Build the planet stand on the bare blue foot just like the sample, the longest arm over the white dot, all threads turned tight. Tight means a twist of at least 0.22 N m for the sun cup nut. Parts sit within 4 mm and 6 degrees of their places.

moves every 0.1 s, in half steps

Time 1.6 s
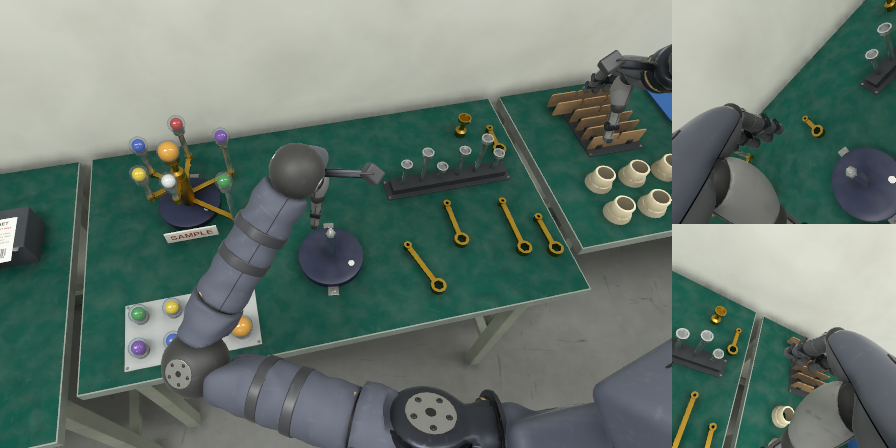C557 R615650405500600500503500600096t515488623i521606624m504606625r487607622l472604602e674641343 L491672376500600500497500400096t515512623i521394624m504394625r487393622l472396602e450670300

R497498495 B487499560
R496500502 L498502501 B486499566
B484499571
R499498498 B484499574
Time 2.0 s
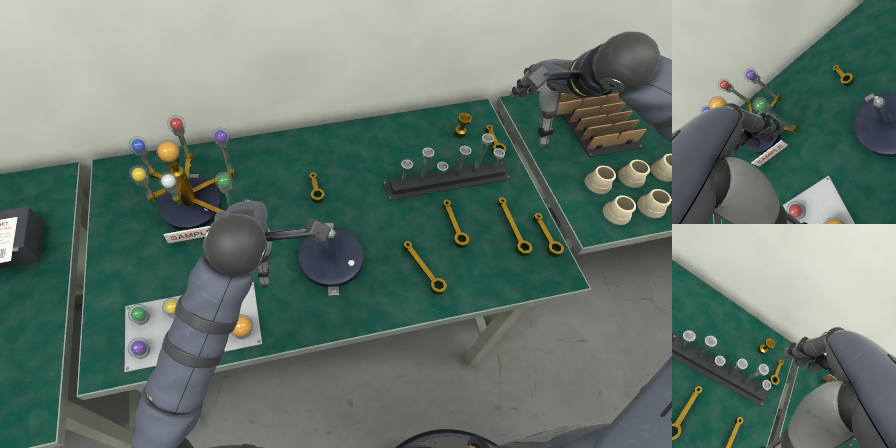C557 R584649402500600500483500599096t515488623i521606624m504606625r487607622l472604602e654641353 L469672348500600500517500401096t515512623i521394624m504394625r487393622l472396602e444670266

L502498495 B484499576
B484499575
B484499571
B485499566
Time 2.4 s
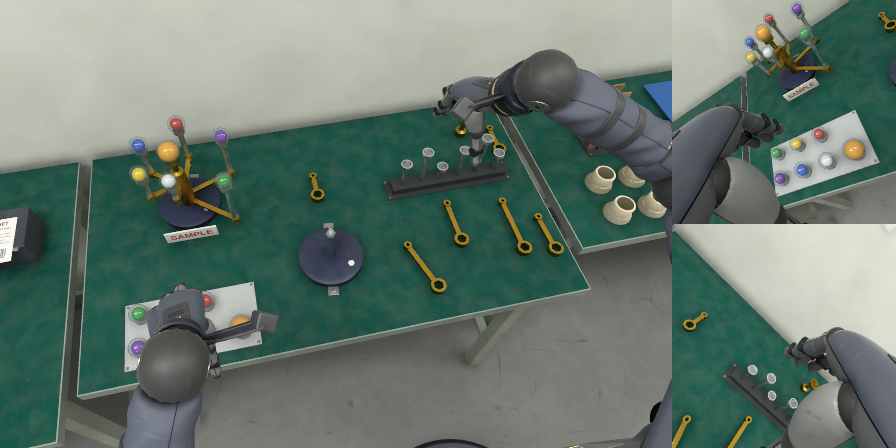C557 R551649390500600500461500592096t515488623i521606624m504606625r487607622l472604602e631640359 L451672312500600500539500408096t515512623i521394624m504394625r487393622l472396602e446670227

B487499559
R503500501 B489499551
B492500540
L502500504 B494500528
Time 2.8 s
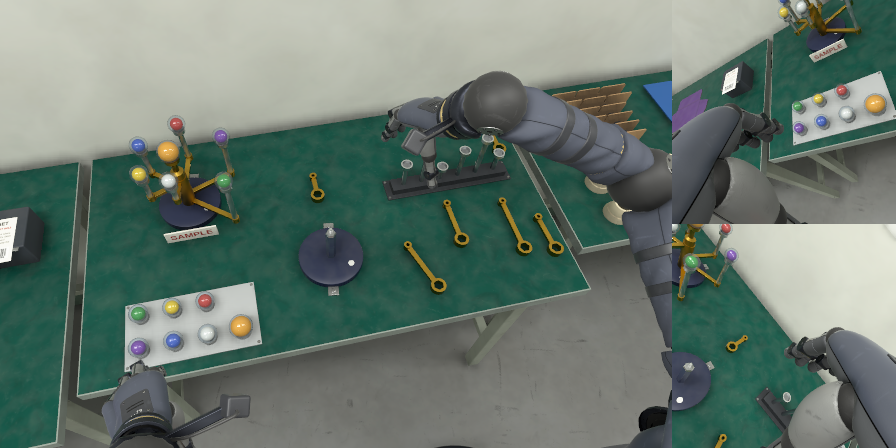C557 R530649378500600500447500585096t515488623i521606624m504606625r487607622l472604602e613640360 L444671285500600500553500415096t515512623i521394624m504394625r487393622l472396602e452670200

R505502504 L501500506 B496500517
L503498505 B500500507
R504500503 L502498504 B510500504
B524500509
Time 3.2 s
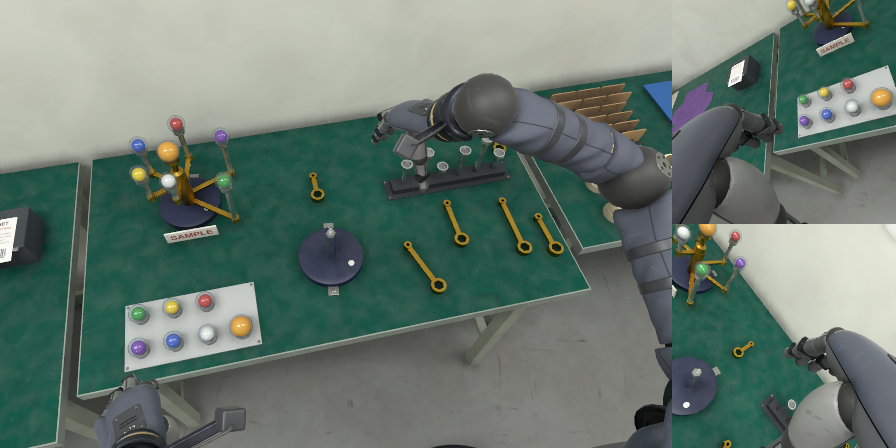C557 R525648377500600501444499583096t515488623i521606624m504606625r487607622l472604602e609641362 L442671281500600500556501417096t515512623i521394624m504394625r487393622l472396602e453671196

B538500516
B548501520
B555501524
B557501524
